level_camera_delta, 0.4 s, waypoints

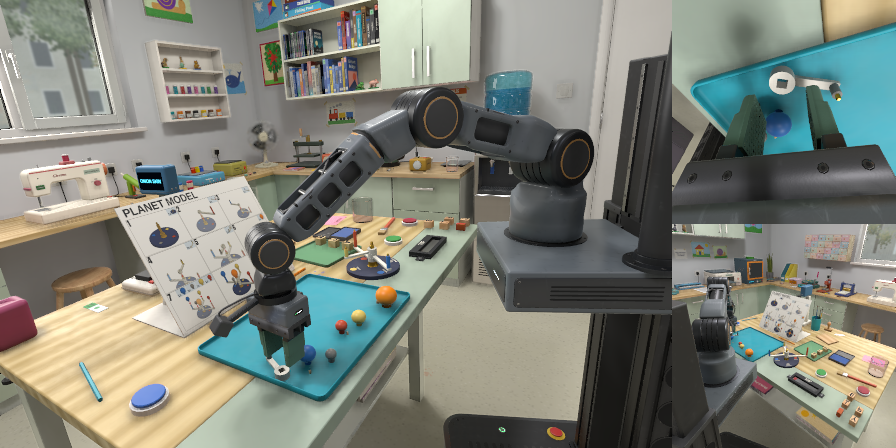R -120 387 567, 0 100 0, -79 0 61, 42. Base. Camera 437, -2 28 96, 100 8 0

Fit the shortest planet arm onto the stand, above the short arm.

R499527499500499500500 B500500500
